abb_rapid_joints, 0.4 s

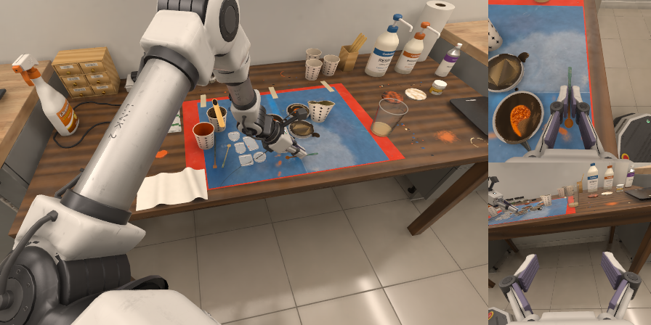R joints 112 43 96 86 -63 18, 597 -343 826, 65 73 -21, 73 -68 -12, 96. L joints 120 10 99 103 -33 25, 656 197 813, 49 -52 -70, -73 -68 -1, 4. Torso joints 578. Camera 120 42 1387, 54 37 -76, 56 -83 0
T_ROB_R: MoveAbsJ [112.3,42.9,96.3,85.6,-63.4,18.0], vmax, fine, tool0;
T_ROB_R: g_MoveTo 96.0;
T_ROB_L: MoveAbsJ [120.1,10.1,99.4,103.4,-32.6,25.4], vmax, fine, tool0;
T_ROB_L: g_MoveTo 4.2;
Set_torso [578.3];

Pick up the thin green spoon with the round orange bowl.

T_ROB_R: MoveAbsJ [112.3,42.9,96.4,85.6,-63.3,18.0], vmax, fine, tool0;
T_ROB_L: MoveAbsJ [125.7,28.8,113.2,101.0,-27.0,6.9], vmax, fine, tool0;
T_ROB_L: g_MoveTo 0.0;
